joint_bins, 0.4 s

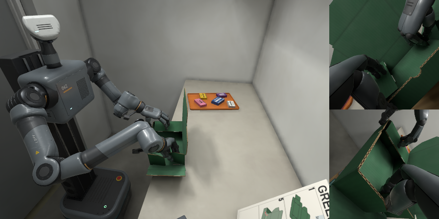R joints 35 39 -27 96 70 -67 -59, 637 -134 878, 38 0 -92, 4 100 1, 0, tips 15 37 123, 24 51 125, 6 50 122, -13 48 120. L joints 26 13 -47 112 -18 -96 49, 542 22 925, 23 16 -96, -97 0 -23, 73, tips 16 -2 124, 28 -90 125, 6 -92 124, -16 -86 121. Torso joints 622. Base. Camera 730 -674 1483, -18 83 -53, 98 20 -3

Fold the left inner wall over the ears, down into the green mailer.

128 128 128 128 128 128 128 0 128 128 128 128 128 128 128 128 128 128 128 128 132 127 132 126 142 125 116 188 128 128 128 128 128 128 128 128 128 128 128 128 128 128 128 128
